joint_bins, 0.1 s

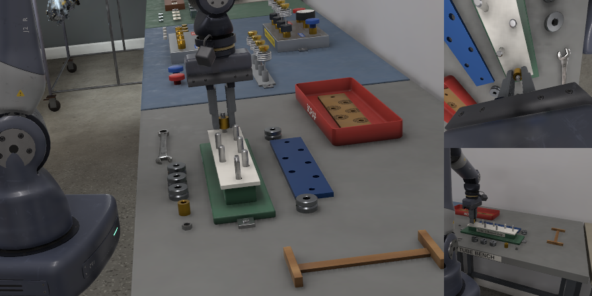R joints -28 15 100 0 64 -77, 375 170 67, 0 0 -100, -96 -27 0, 17. Torso joints 399. Base. Camera 620 -1034 454, -19 92 -34, 98 17 -9

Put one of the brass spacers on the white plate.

128 128 128 128 127 128 0 128 128 128 128
